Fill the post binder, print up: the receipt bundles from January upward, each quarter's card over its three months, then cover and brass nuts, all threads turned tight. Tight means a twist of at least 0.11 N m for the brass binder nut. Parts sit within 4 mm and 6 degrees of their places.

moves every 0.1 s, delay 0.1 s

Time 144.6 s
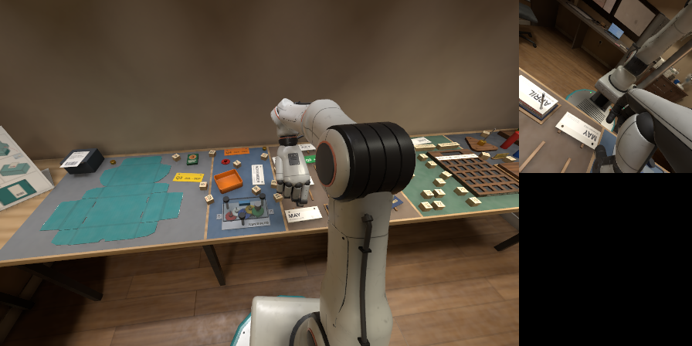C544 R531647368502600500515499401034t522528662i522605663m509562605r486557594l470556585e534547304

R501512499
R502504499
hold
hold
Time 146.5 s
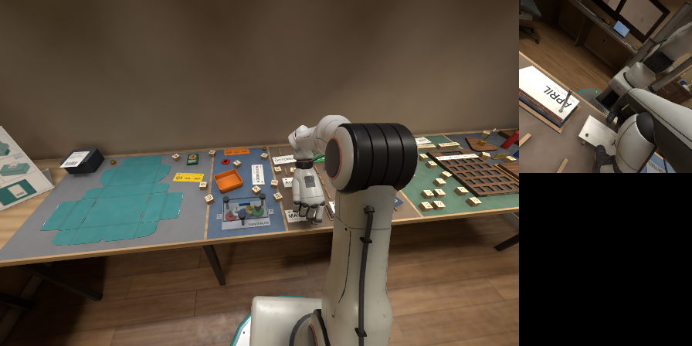C544 R548666364500600500515500401034t522528662i522605663m509562605r486557594l470556585e539549307

hold
hold
R500502499
R501505500
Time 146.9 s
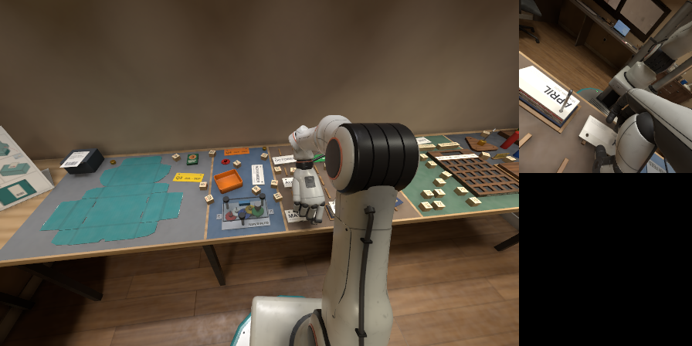C544 R548666364500600500515500401034t522528662i522605663m509562605r486557594l470556585e539549307

R501505500
R500503499t500501497i500498497
R500502499t500503499i500497499r500500499l500500499
R500502499t500502497i501498497r500500499l500499500
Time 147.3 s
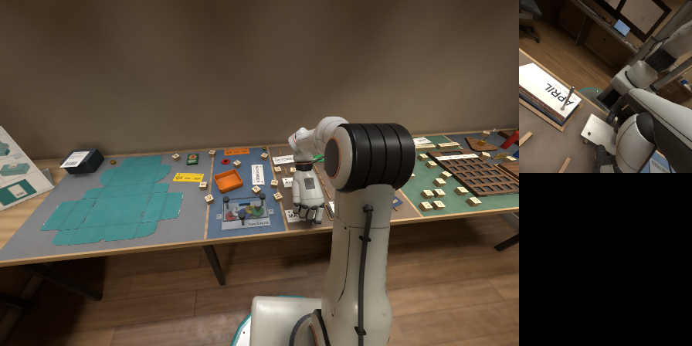C544 R548668364500600500515500401032t522529660i522603661m509562605r486557594l470556585e539550308

R501502499t501504495i501496495r499500500
R501502499i500501500
R500501499t500500502i500500501l500501500
Rt499501504i500498502m500500497r500501497l501501497
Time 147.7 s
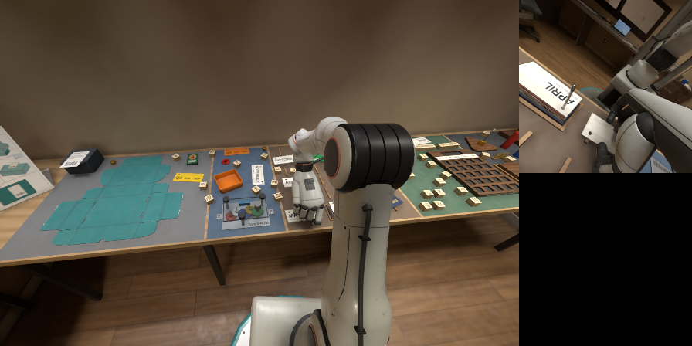C544 R549669365500600500515500401030t523532656i523603660m509562605r485557594l470555585e539550308

Ri500496500m500500495r501500496l501501496
Rt500503499i501496498r501500496
Rm500500496r500501496l500501497
R500500499m500500497l500501497
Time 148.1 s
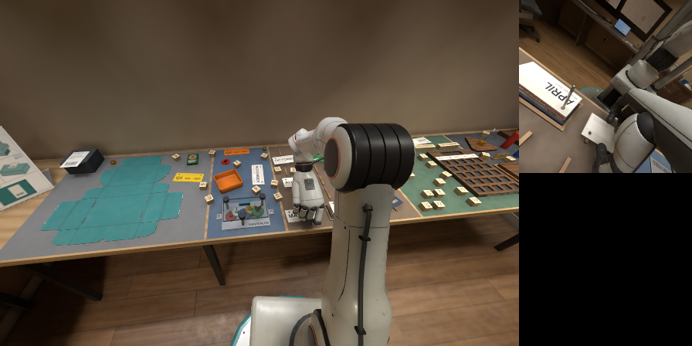C544 R548669365500600500515500401029t523531659i523601659m509562600r486557589l470556580e539550308

R500499499r500501497
hold
R501499499t500503499i500497499m500500499
R501498499
hold
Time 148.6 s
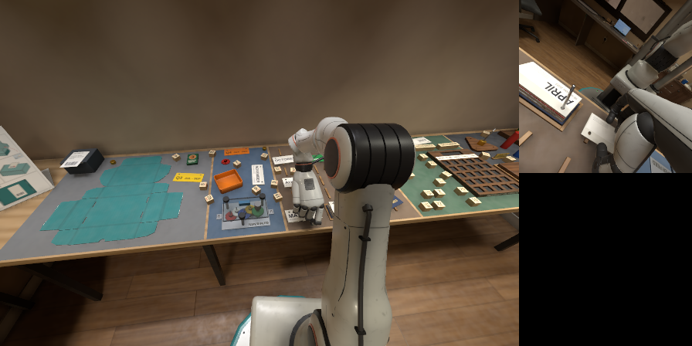C544 R549669364500600500515500401029t522532658i523601659m509562597r486558586l470557578e539550308

R500497500t501504499i501497498m500500499r499501499l500500499
R500496500i501496498m500500498r499501498
R500493499t501505498i501495498m500500497r499501497l500501498
R500490499t500506498m500501497r500501497l501501498
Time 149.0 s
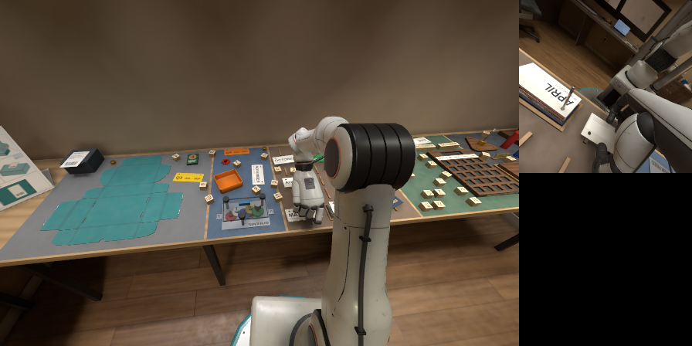C544 R549668364500600500515500401029t523532658i523601658m509562596r486559585l469557577e539549307

R500483499t500507498i500494498m500501497r500501497l501501497
R501475499m500501497r500501497
R501464499i501493498m500501497r500501497l500501498
R501456499
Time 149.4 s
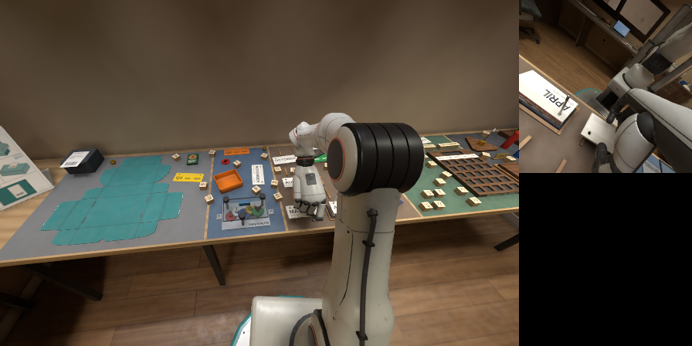C544 R549659364500600501515501401030t523532658i523601658m509564592r486560582l469558574e540546302

R503451498
R509452497
R525465494499501499500t501508498m500500499r499501499l500500499
R540480490499503499500
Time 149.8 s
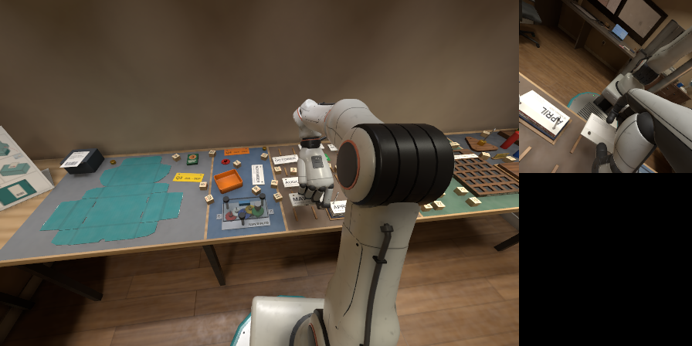C544 R552638364499600501515501401030t523531658i523601658m509564590r486560580l469559573e541543295

R547489488499503500500
R544494489499503500500
R534497491
R525498493
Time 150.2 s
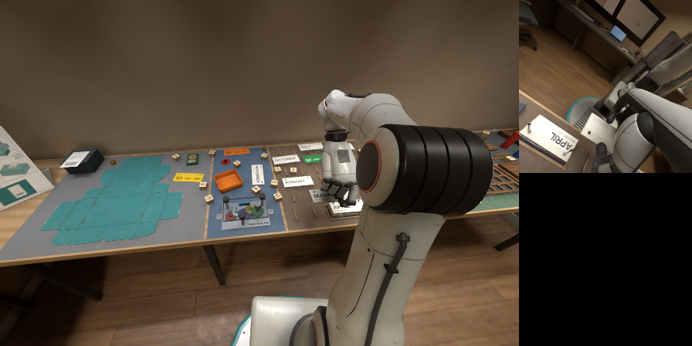C544 R570634359499600501511501401030t523532658i523601658m509564589r485561580l468559572e546542293

R512498496500501498500
hold
hold
hold
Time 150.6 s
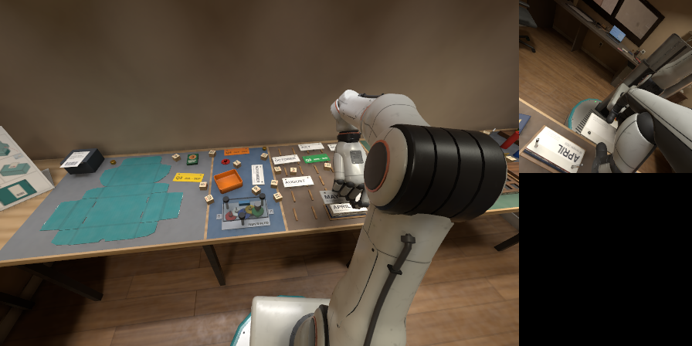C544 R575633358500600501510501400030t523532658i523601658m509564589r485561580l468559572e546542292

hold
hold
hold
R506505504
R512511509
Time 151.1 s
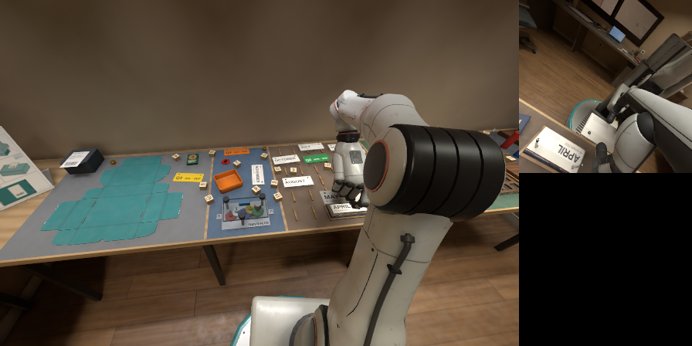C544 R576634359500600500510500401030t523532658i523601658m509564589r485561580l468559572e547542294

R517515513
R519517515500499500500
R519514515
R516510513
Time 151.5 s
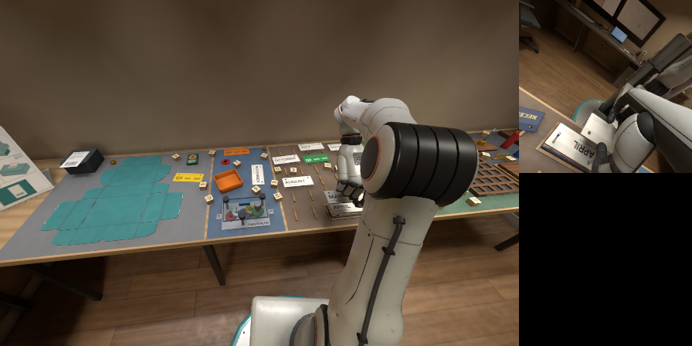C544 R584641366500600499511499401030t523532658i523601658m509564589r485561580l468559572e551547302

R513506510
R511503508
R507501505
hold
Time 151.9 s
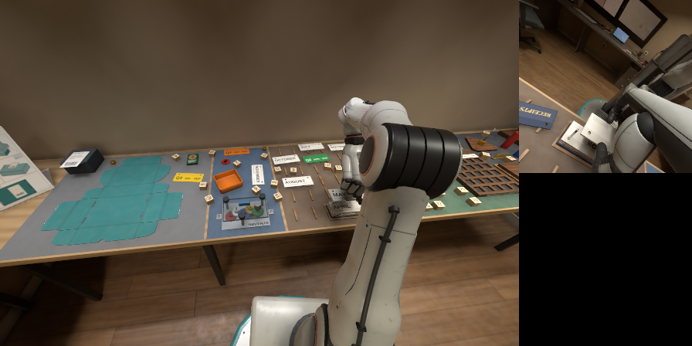C544 R588644369500600500511500401030t523532658i523601658m509564589r485561580l468559572e553550306

hold
hold
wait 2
Rt500508497
hold
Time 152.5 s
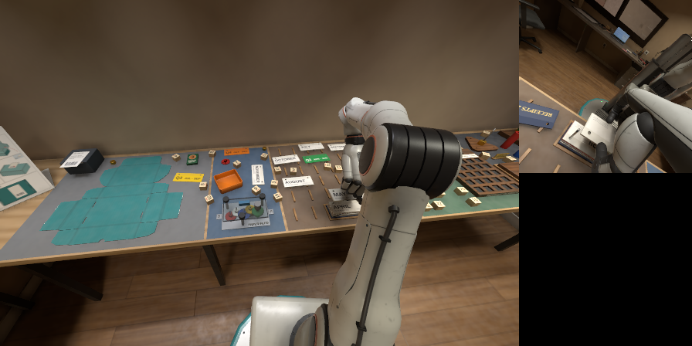C544 R588644370500600500511500401030t523532658i523601658m509564589r485561580l468559572e553550306

hold
R501499499
R504499500
R505498500
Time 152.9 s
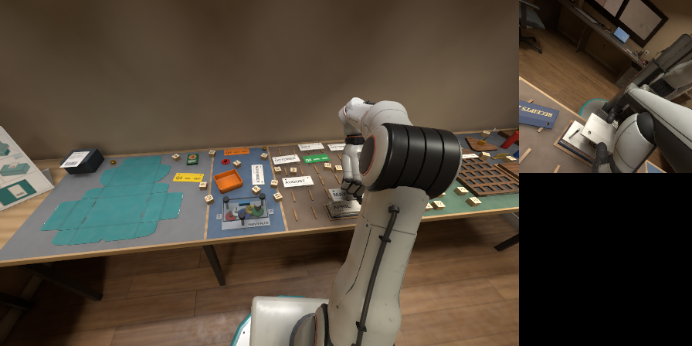C544 R589644370500600500511500401030t523532657i523601658m509564589r485561580l468559572e553550306

R505498500
R505499500
R506500501
R506499501
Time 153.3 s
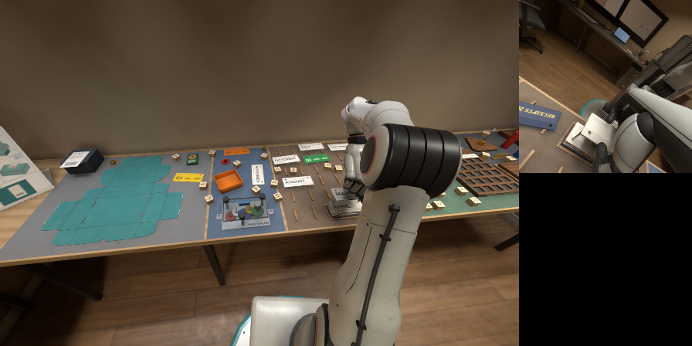C544 R591643370500600500511500401030t523532657i523601658m509564589r485561580l468559572e554550307

R505499500500500501500
R505499500
R504500500
R503502499
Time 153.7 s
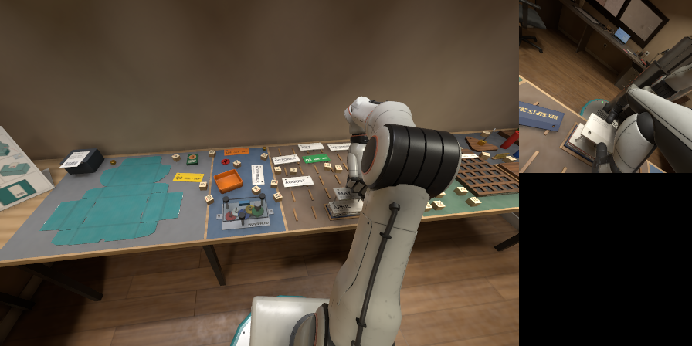C544 R593643371499600500511500401030t523532657i523601658m509564589r485561580l468559572e555551308

R501503498
R499503496
R499503497
R499503499
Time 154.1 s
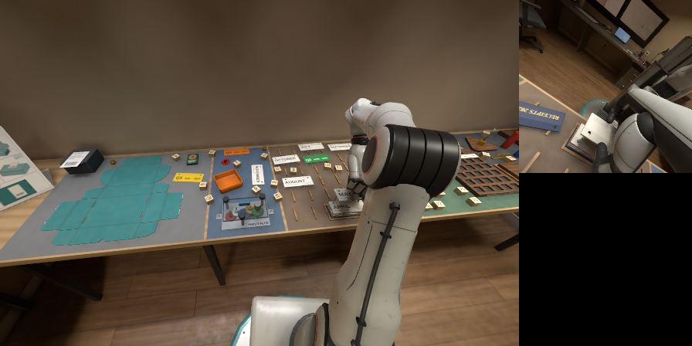C544 R594645370499600500511500401030t523532657i523601658m509564589r485561580l468559572e555551308

R499503500
R500503499
R500502499
hold
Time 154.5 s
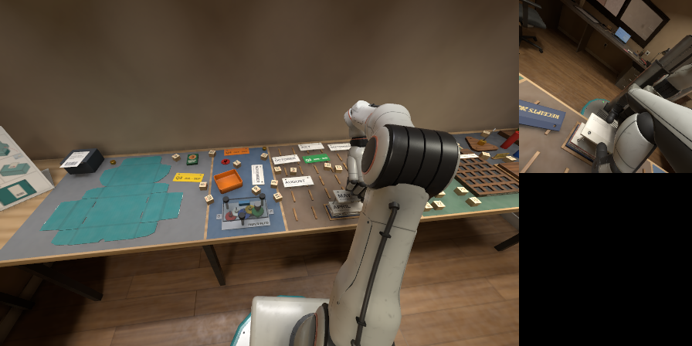C544 R594647370499600500511500401030t523532657i523601658m509564589r485561580l468559572e555552308

R500499499
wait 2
R500501499500501500500
R500503499
R500505499
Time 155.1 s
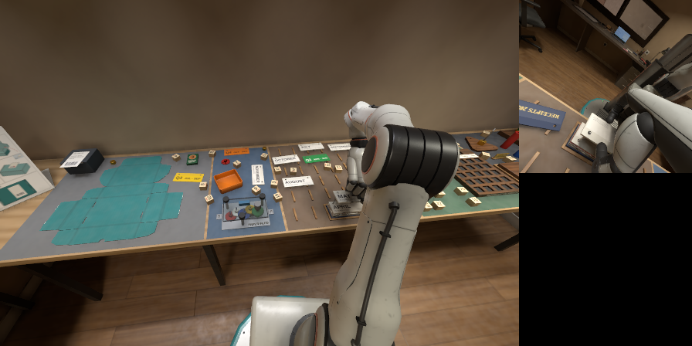C544 R594648370499600500510500400030t523532657i523601658m509564589r485561580l468559572e555552309

R500505499
R500503499
hold
hold
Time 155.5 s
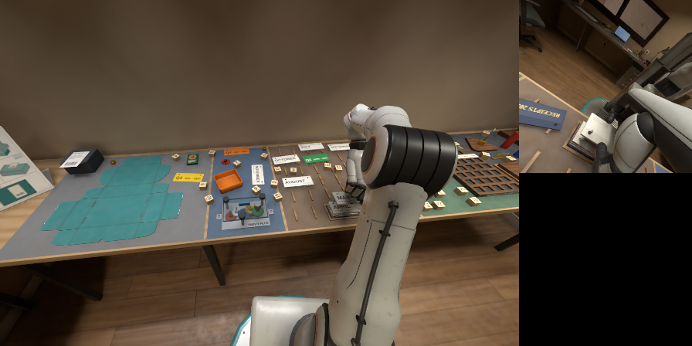C544 R594650370499600500510500401030t523532657i523601658m509564589r485561580l468559572e556552309

R500503498
R499508499
R499513499
R500515499
R500516499
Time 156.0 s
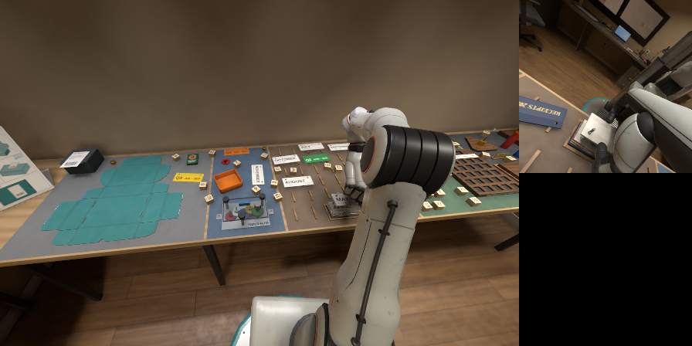C544 R593654370499600500510500401030t523532657i523601658m509564589r485561580l468559572e556553311

R500516499
R500512499
R500508499
R500504499
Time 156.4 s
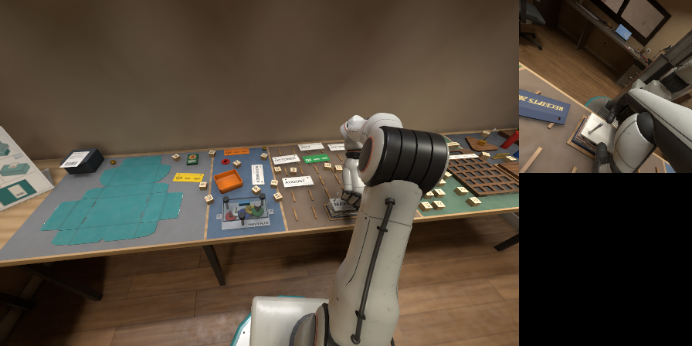C544 R593661370499600500510500400030t523532657i523601658m509564589r485561580l468559572e557555312

R500502499
R500501499
R500501499
hold
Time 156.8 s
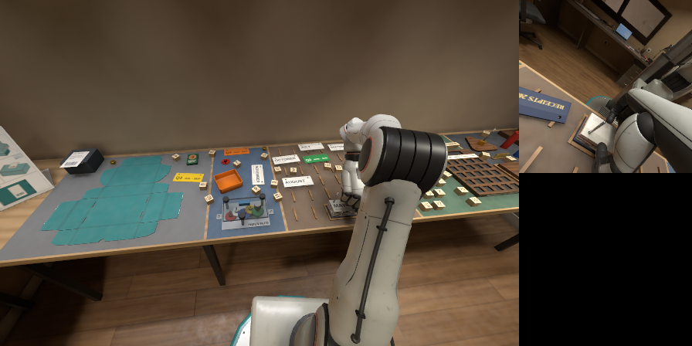C544 R594662370499600500510500401030t523532657i523601658m509564589r485561580l468559572e557555313

hold
hold
R500498499t500504499i500497499
Rt500501500i500500501
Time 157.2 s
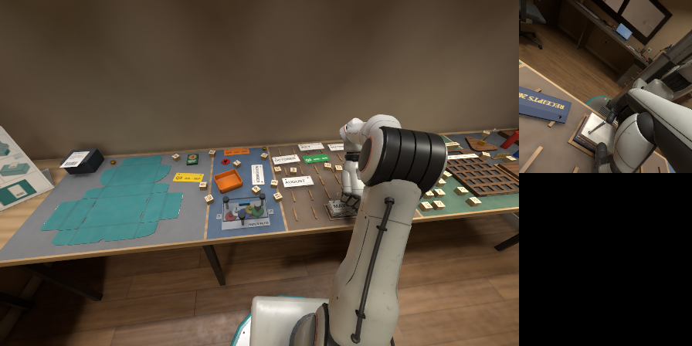C544 R594662370499600500510500401030t523532657i523601658m509564589r485561580l468559572e557555313

R500497499t500499502i500501502
R500497499t497498504i500502504
R500495499t497497505i499502504m500500501r500500501l500500501
R500493500t497498503i499502503m500499507r500498506l500500504
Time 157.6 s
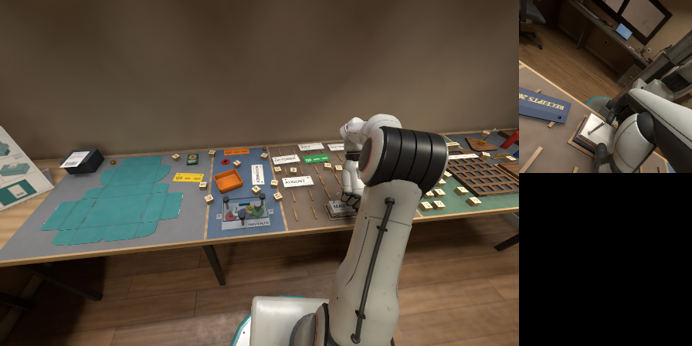C544 R594661370499600500510500401032t521530660i523603661m509564589r485561580l468559572e557555312

R500486500m500497510r500498505l501497507
R500477499m500498511r500498509l502495506
R499464498500500499500t502499500m500500508l502498506
R499455499m500500505r500499507l501499505
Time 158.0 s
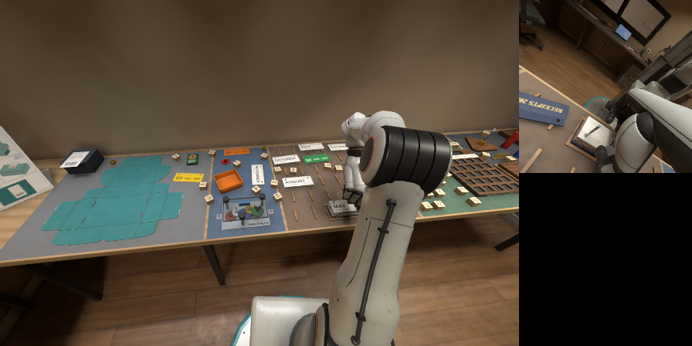C544 R594653370499600500510500401033t519529662i522604663m509561601r485558588l469555580e555552309

R499451499m500500503r500500503l501500503
R500449499i500501500r500500502l501500502
R500451499r500500501
R500456499m500500501
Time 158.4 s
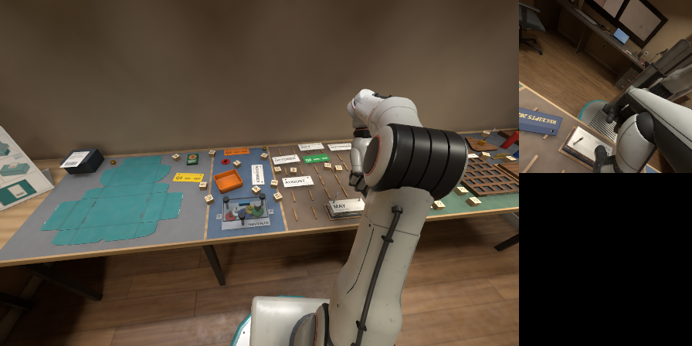C544 R593631370500600501510501401034t521528662i522605663m509562605r485558593l470555584e554549304

R500467500l500500501
R500478500
R500489499
hold
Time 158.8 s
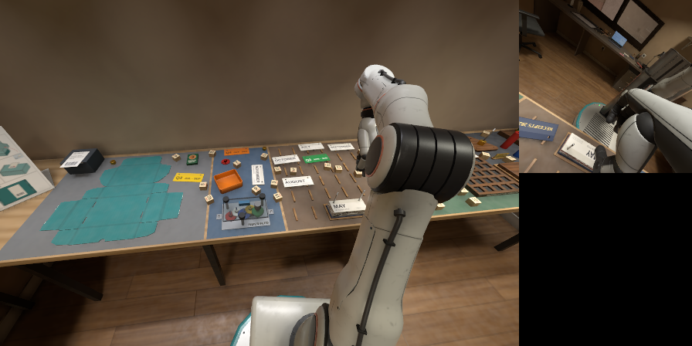C544 R593618370500600501510501401034t521528662i522605664m509562606r486558593l470555585e554548303

R500500499500500500500
hold
hold
hold
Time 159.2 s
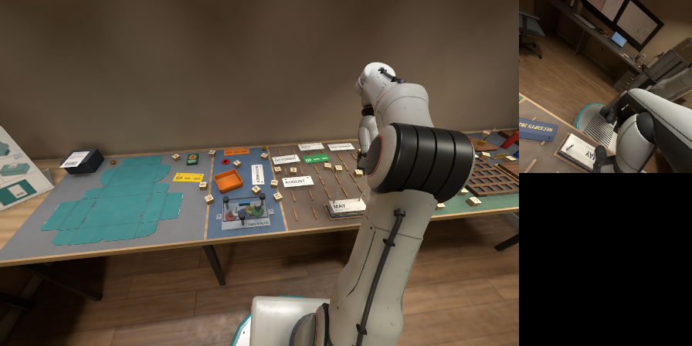C544 R593618370500600500510500401034t521528662i522605664m509562606r486558593l469555585e554548304

B501497500
B502492500
B502487500
B503482500
B504477500
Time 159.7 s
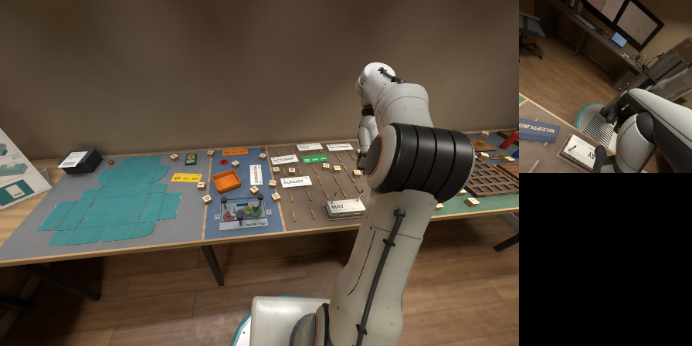C544 R593618370500600500510500401034t521528662i522605664m509562606r486558593l469555585e555548304

B506472500
B506468500
B507464501
B508458501
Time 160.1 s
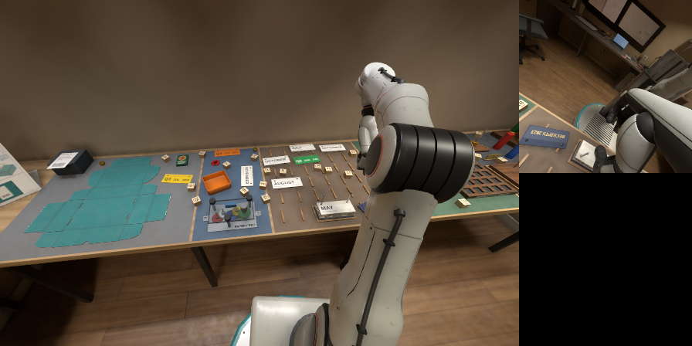C544 R594618370500600500510500401034t521528662i522605664m509562606r486558593l469555585e556548304

B509454500
B510451500
B510448500
B511444500
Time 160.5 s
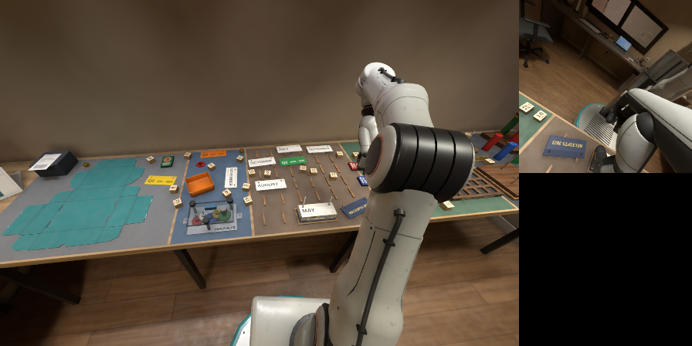C544 R594618370500600500510500401034t521528662i522605664m509562606r486558593l469555585e557548304

B511440501
B512437501
B513435500
B513433500
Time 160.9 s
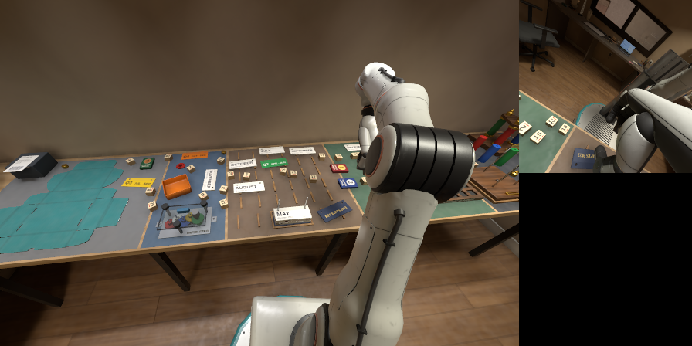C544 R593618370500600500510500401034t521528662i522605664m509562606r486558593l469555585e557548304

B513431501
B514429501
B514429500
B514427500
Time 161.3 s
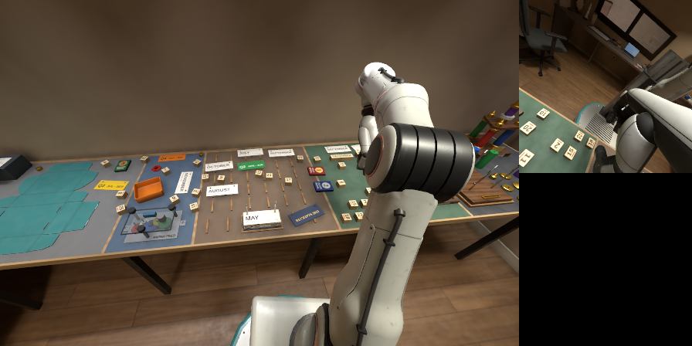C544 R593618370500600500510500401034t521528662i522605664m509562606r486558593l469555585e558548304

B514427500
B514427501
B514428501
B513429501
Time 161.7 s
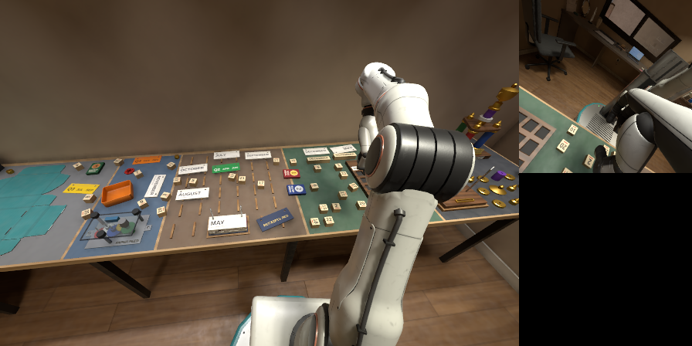C544 R593618370500600500510500401034t521528662i522605664m509562606r486558593l469555585e558548304

B513430500
B513432500
B513433500
B512438501
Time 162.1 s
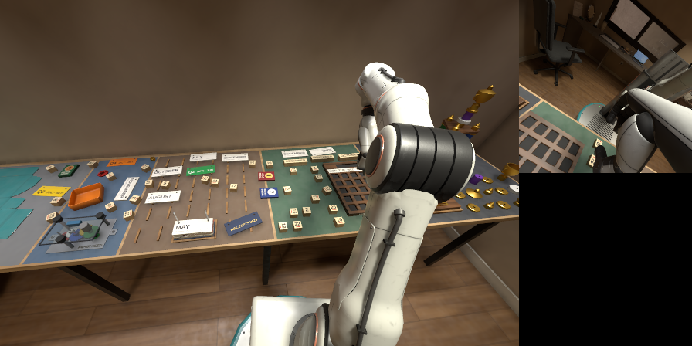C544 R593618370500600500510500401034t521528662i522605664m509562606r486558593l469555585e557548304

B512441501
B511443500
B510445500
B510449500
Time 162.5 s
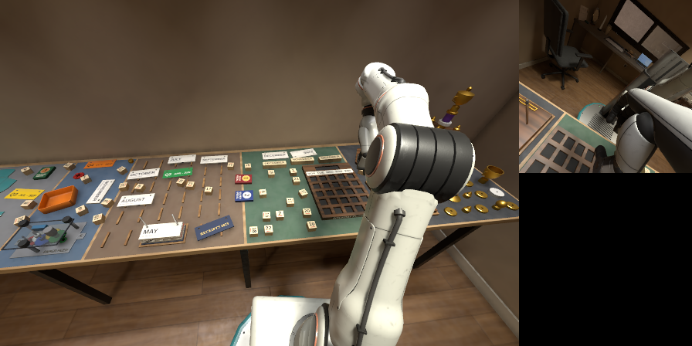C544 R593618370500600500510500401034t521528662i522605664m509562606r486558593l469555585e556548304

B509453500
B508457500
B507461501
B507466501
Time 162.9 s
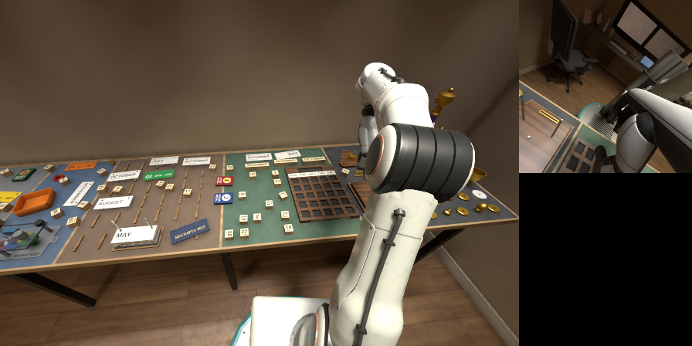C544 R593618370500600500510500401034t521528662i522605664m509562606r486558593l469555585e555548304

B506471500
B505476500
B504481500
B502486500
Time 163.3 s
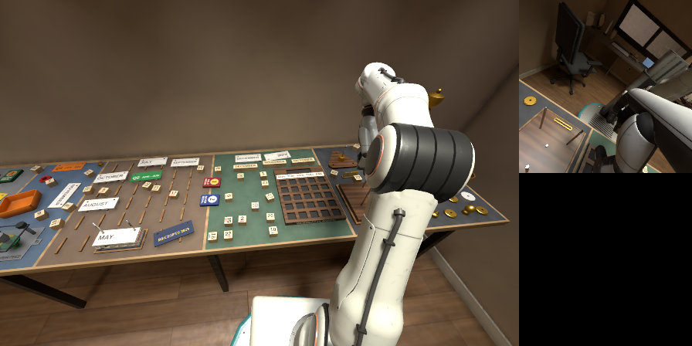C544 R593618370500600500510500401034t521528662i522605664m509562606r486558593l469555585e554548304

B501490500
hold
hold
hold
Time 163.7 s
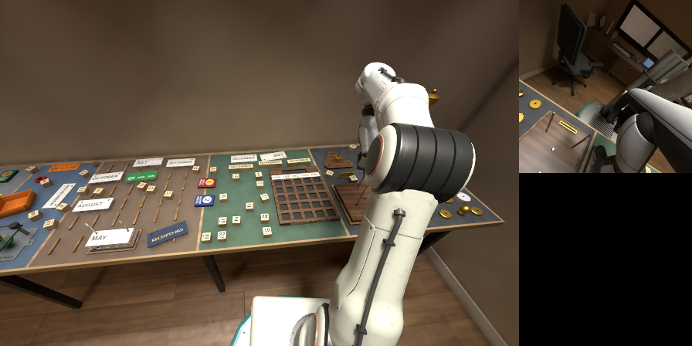C544 R593618370500600500510500401034t521528662i522605664m509562606r486558593l469555585e553548304

hold
hold
R495499505500493500500
R490499511500484500500
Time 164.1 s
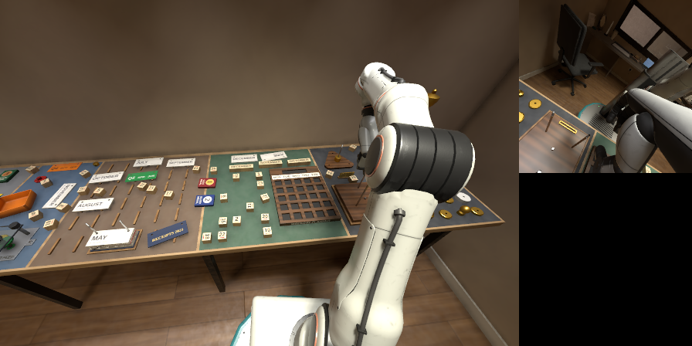C544 R593618370500600500512500401034t521528662i522605664m509562606r486558593l469555585e553548304

R484500518500476500500
R481500523500470500500
R479499525500466499500
R478499526501465499500
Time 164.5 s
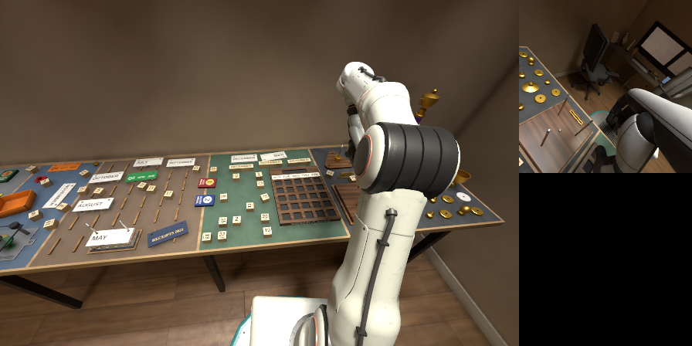C544 R586618379500600499549499413034t521528662i522605664m509562606r486558593l469555585e547547304

R477499527501464500500
R476499527501463500500
R476499527501464499500
R477499527501464499500
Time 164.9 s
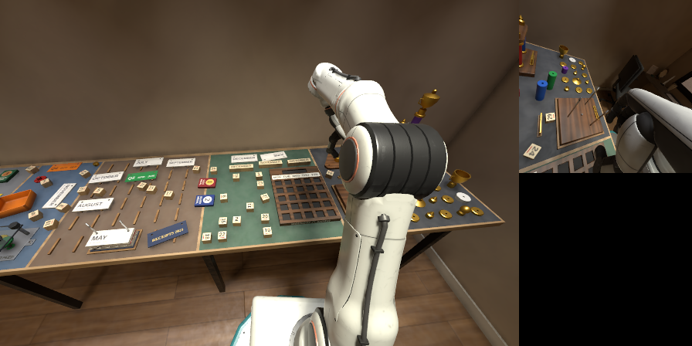C544 R576619391500600498587499451034t521528662i522605664m509562606r486558593l469555585e541545300

R477499527502463500500
R477499526502464500500
R477499526502464500500
R478499527502464500500
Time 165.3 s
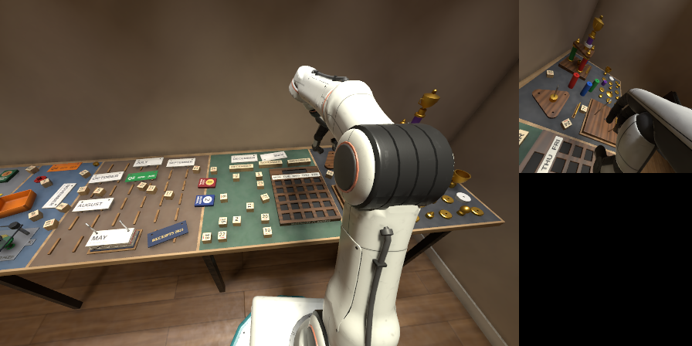C544 R566619404502600498600498504034t521528662i522605664m509562606r486558593l469555585e538542294

R478499526502464501500
R478499526502464501500
R478499526503464501500
R478498526503463501500
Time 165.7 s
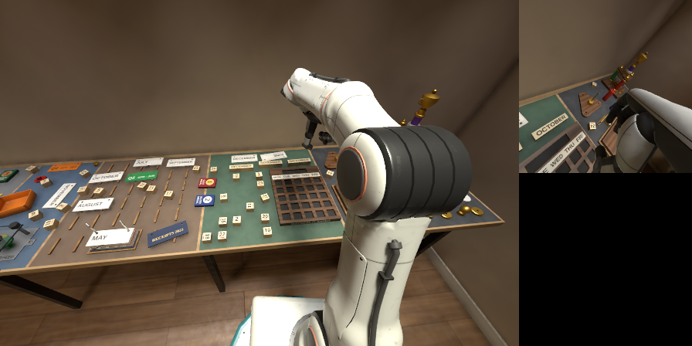C544 R556619416502600499583499556034t521528662i522605664m509562606r486558593l469555585e538541290

R478498526503464501500
R479499526502465501500
R480499525502467501500
R483498523503470501500
